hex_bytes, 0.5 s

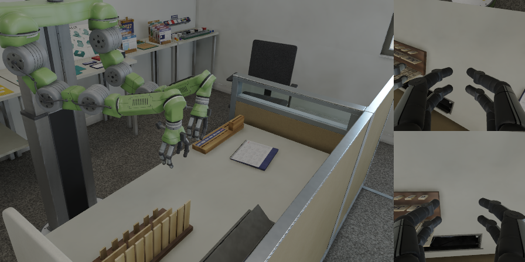R -60 720 1075, 3 100 6, 59 -6 81, 70, tips 18 -43 147, 18 43 147, -18 43 147, -18 -43 147. L 24 722 1255, -13 94 -32, 40 34 85, 24, tips 18 20 147, 18 -20 146, -18 -20 147, -18 20 147. Base. Camera 939, 2 48 88, 100 -4 0

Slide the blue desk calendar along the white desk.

8017E57FC7F98008007248008008008008008008008008008008008008067E48027F97FE801CF28008008008008008008008008008008008008389807ED
